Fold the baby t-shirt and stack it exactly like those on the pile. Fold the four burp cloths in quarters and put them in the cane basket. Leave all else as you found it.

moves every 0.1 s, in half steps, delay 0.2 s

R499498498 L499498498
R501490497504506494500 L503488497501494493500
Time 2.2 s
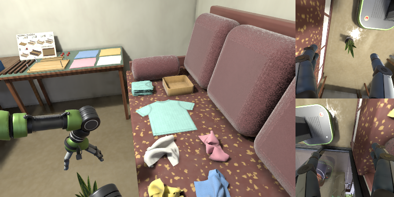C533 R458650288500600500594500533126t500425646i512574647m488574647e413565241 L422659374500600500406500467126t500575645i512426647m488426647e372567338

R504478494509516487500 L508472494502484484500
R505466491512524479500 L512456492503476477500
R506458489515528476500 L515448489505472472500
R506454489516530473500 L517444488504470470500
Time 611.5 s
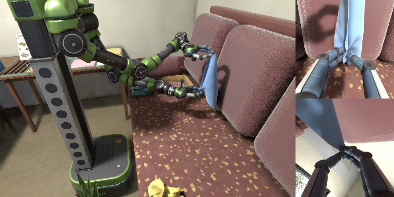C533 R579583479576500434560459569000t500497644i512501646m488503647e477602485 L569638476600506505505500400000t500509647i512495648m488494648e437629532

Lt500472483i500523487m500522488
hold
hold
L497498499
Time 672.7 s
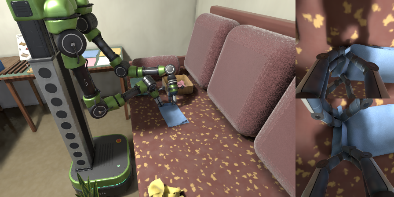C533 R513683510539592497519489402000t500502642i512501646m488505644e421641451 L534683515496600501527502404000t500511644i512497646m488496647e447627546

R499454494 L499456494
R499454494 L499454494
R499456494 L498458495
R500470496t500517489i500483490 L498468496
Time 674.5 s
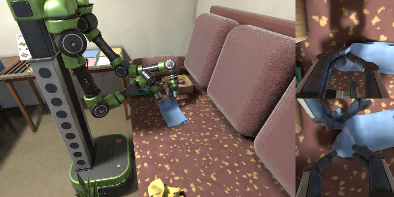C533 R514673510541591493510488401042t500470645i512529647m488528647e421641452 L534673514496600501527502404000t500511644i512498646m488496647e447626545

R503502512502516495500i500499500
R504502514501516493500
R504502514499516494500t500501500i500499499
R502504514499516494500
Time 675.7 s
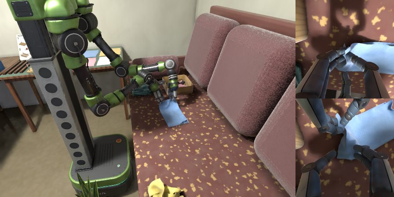C533 R516675515545588483486489402042t500470645i512529646m488529647e422641454 L534673514496600501527502404000t500511644i512497646m488496647e447626545

R500526500
R498538501
R497538499
R497534499
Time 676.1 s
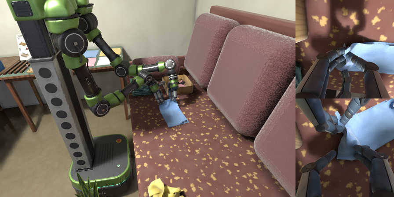C533 R516678515545588483485489402042t500470645i512529646m488529647e422641454 L534673514496600501527502404000t500511644i512498646m488496647e447626545

R497526499
hold
hold
hold
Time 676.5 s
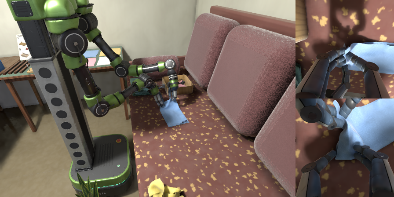C533 R516683515545588483485489402042t500470645i512529646m488529647e421641453 L534673514496600501527502404000t500511644i512498646m488496647e447626545

Rt500500501
Rm500499500
Rt500499501
Rt500505500i500496500m500495500
R499504498m500495500
Rt500505500i500496500m500495500
Rt500505500i500496500m500495500
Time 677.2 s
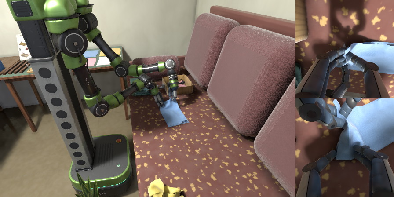C533 R516683515545588483485489402040t500471646i512528646m488528647e421641453 L534673514496600501527502404000t500511644i512497646m488496647e447626545

Rt500505500i500496500m500495500
Rt500505500i500496500m500495500
Rt500505500i500496500m500494500
Rt500505500i500496500
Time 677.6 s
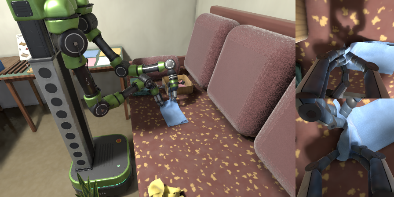C533 R516683515545588483485489402028t500478645i512523646m488523647e421641453 L534673514496600501527502404000t500511644i512497646m488496647e447626545

Rt500505500i500496500m500494500
Rt500505500i500496500m500494499
Rt500505500i500496500m500493499
Rt500505500i500496500
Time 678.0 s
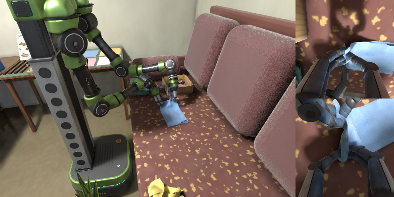C533 R516683515545588483485488402019t500484645i512518646m488521647e421641453 L534673514496600501527502404000t500511644i512497646m488496647e447626545

Rt500505500i500496500
Rt500505500i500496500m500494500
Rt500505500i500495500
Rt500505500i500495500
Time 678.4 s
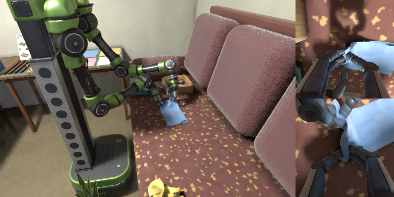C533 R516683515545588483485488402009t500490646i512514646m488518647e421641453 L534673514496600501527502404000t500511644i512497646m488496647e447626545

R498504501t500505500i500495500m500493500
Rt500506499i500494499m500493499
Rt500506499i500493499m500492499
Rt500503499i500497499m500496499
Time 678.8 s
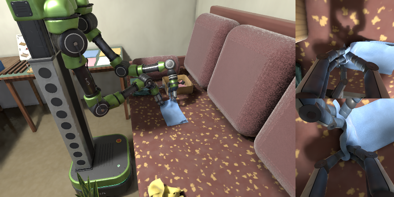C533 R516682515545588483485488402004t500494647i512512648m488517648e421641453 L534673514496600501527502404000t500511644i512498646m488496647e447626545

Rt500512494i500489496m500488496
Rt500522487i500481491m500481492
Rt500528482i500476488m500475489
hold
hold
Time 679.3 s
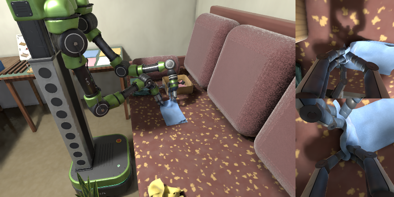C533 R516683515545588483485488402000t500496645i512512648m488515647e421641453 L534673514496600501527502404000t500510644i512498646m488496647e447626545

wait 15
R494482492494496501500 L501490497502502499500
R491460484487494499500 L500480496503506497500
R491440480480492500500 L502472495502508495500
R489432476480490500500t500521488i500479490m500482493 L500468491502510495500
R490432469493486499500t500515492i500484493m500487495 L499464483501510493500
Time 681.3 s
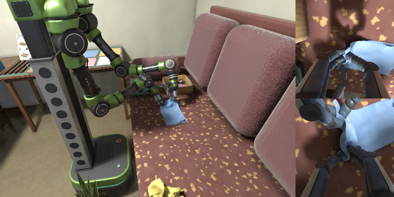C533 R515679513545587480487484402000t500496645i512512648m488514647e421641453 L535672514497600502525503403000t500510644i512497646m488496647e447626545

R492436462509482496500t500513494i500486494m500489496 L499460474498512490500
R494440457522480495500 L498456466497512488500
R495442454526478495500 L498454461495512489500
R495442454529476496500 L498452461495512489500
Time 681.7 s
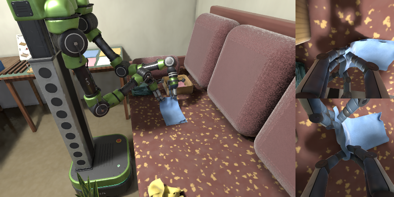C533 R514670509547586480493481402000t500496645i512512648m488514647e421641452 L535667512500600502520502402000t500510644i512497646m488496647e448626544

R495442454531476495500 L498452461494512487500
R495444454531476495500 L498452461494512487500
R495442454528478494500 L498452461494512487500
R495442454521484493500 L497450460495508489500
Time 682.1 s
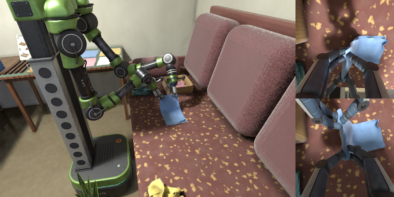C533 R514660501551586503508499400000t500496646i512512648m488514647e413642446 L535658504508600499513498401000t500510644i512498646m488496647e447626542

R495440454514490492500 L498446457498504490500
R495442454509496491500t500515493i500485494m500488496 L497444455499502492500
R495440454506498493500t500517491i500483493m500486495 L497442455499500492500
R494442452506500493500t500520489i500481492m500485494 L497442455499500492500
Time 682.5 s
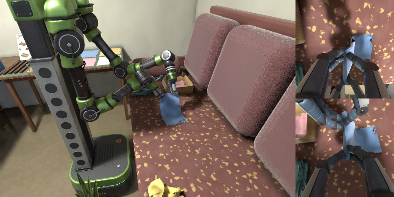C533 R513650494554583517517510402000t500496646i512512648m488514647e411642445 L535650498514599496508495400000t500510644i512498646m488496647e448625539

R494440452506500493500t500522487i500478490m500483492 L496442453498500490500
R494440452506500493500t500524485i500477488m500481491 L496440453498500490500
R496438458506500493500t500526483i500475487m500479490 L499440459498500490500
R502432479506498493500 L505436482498500490500
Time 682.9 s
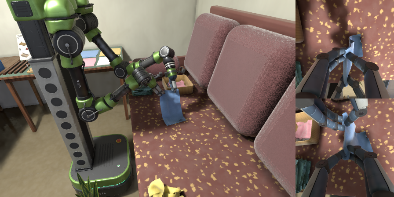C533 R513642488556580520518512402000t500496646i512513648m488513647e410642445 L534642491518598496507494400000t500510644i512498646m488496647e449624537

R508426507509498491500 L510430508497500488500
R512420527511498491500 L516426530494500487500
R515416537512498492500 L518424540494500487500
R514414540512496492500 L520424544496498486500
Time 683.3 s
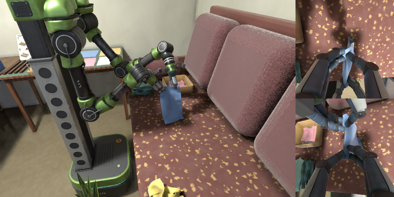C533 R514630484560576525519516403000t500496646i512512648m488513647e416642446 L535630487524597494507492401000t500510644i512497646m488496647e451621534

R513418538512496492500 L519426542496498486500
R509440529510498493500 L514446531
hold
hold
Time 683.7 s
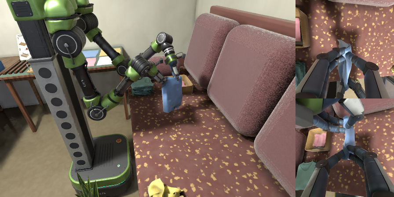C533 R517618490562572530522522405000t500496646i512513648m488513646e425641447 L538618493531595491506489401000t500510644i512497646m488496647e455619536

hold
hold
hold
hold
